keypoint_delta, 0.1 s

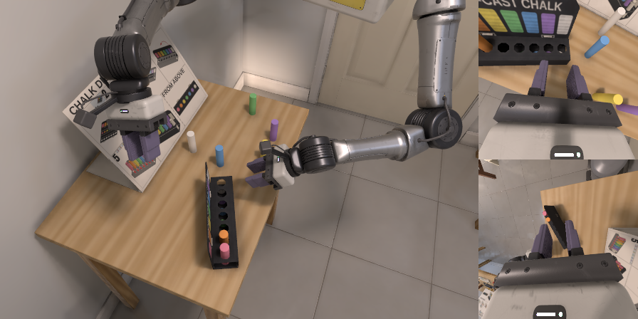R -180 537 417, 10 85 -52, -91 28 29, 26. L 36 760 518, -82 56 7, 9 1 100, 34. Base. Camera 867, 0 80 60, 100 0 0

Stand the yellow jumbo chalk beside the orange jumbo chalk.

R500500500 L519497545506500514498500515 B500500500
